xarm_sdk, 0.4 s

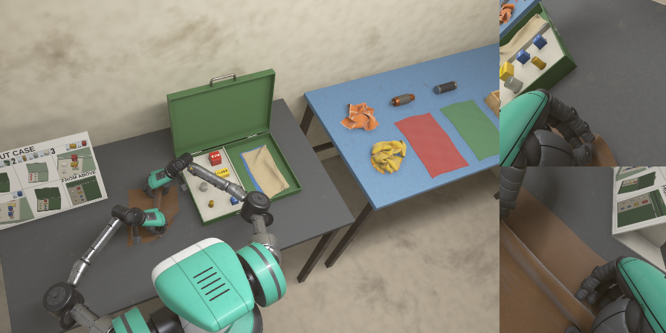R 608 -114 15, 0 2 -100, 32 95 2, 34, tips 16 25 123, 21 72 125, 4 77 125, -13 77 122, -28 79 109. L 448 -32 36, -1 0 -100, 17 99 0, 0, tips 16 -45 122, 21 -58 126, 4 -55 124, -12 -52 122, -28 -53 109. Base. Camera -244 205 1637, 40 -37 -83, -53 -84 12
right.set_servo_cartesian([608.5, -114.2, 14.9, 178.8, -0.1, 161.3])
right.set_gripper_position(304)
right.move_thumb(16.0, 25.2, 123.5)
right.move_index(20.6, 72.0, 125.0)
right.move_middle(3.8, 76.9, 124.8)
right.move_ring(-12.7, 76.8, 121.7)
right.move_little(-27.8, 79.5, 109.4)
left.set_servo_cartesian([447.8, -32.3, 36.3, 179.8, -0.5, 170.4])
left.set_gripper_position(0)
left.move_thumb(15.7, -45.1, 121.7)
left.move_index(21.5, -57.5, 125.6)
left.move_middle(4.3, -54.9, 124.0)
left.move_ring(-12.3, -51.9, 121.6)
left.move_little(-27.7, -53.2, 109.3)
base.move(0.0, 0.0, 0.0)

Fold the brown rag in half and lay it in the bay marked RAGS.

right.set_servo_cartesian([608.6, -114.0, 14.7, 178.8, -0.1, 161.3])
right.set_gripper_position(546)
right.move_thumb(14.4, 6.1, 124.4)
right.move_index(21.2, 82.2, 125.7)
right.move_middle(3.8, 82.8, 125.7)
right.move_ring(-12.6, 82.7, 121.6)
right.move_little(-27.8, 84.4, 109.4)
left.set_servo_cartesian([447.9, -32.1, 36.3, 179.8, -0.4, 170.4])
left.move_thumb(16.9, -53.7, 118.5)
left.move_index(19.9, -47.5, 121.7)
left.move_middle(4.4, -53.0, 123.1)
left.move_ring(-12.3, -51.7, 121.5)
left.move_little(-27.6, -53.2, 109.3)
base.move(0.1, 0.1, 0.0)
